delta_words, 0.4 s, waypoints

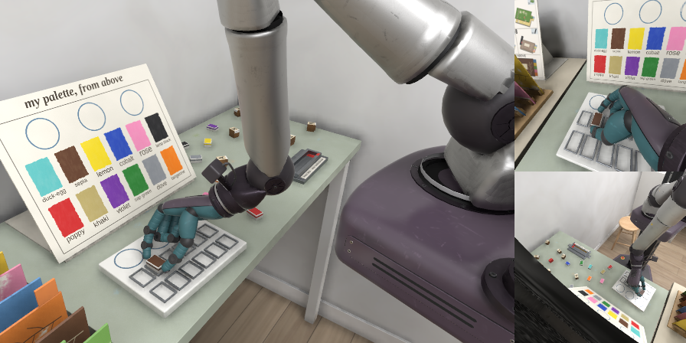R -134 462 487, -37 78 -51, -80 0 59, 18, tips 15 25 124, 16 71 125, 7 44 63, -10 41 56, -22 41 51. Base. Camera 496, 3 50 86, 100 -6 0

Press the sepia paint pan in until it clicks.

R up 16 tipnear 1 tipright 2 open 1t500498500i500500500m500500505r500499502l501499502 B500500500
